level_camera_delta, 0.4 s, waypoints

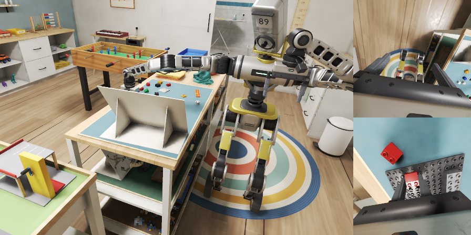R -265 635 1262, 0 100 0, 90 0 -43, 30. L 417 321 763, 0 100 0, -94 0 34, 110. Base. Camera 667, 2 50 87, 100 -5 0

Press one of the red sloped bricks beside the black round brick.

R500501500500500500515 L500499500 B500500500
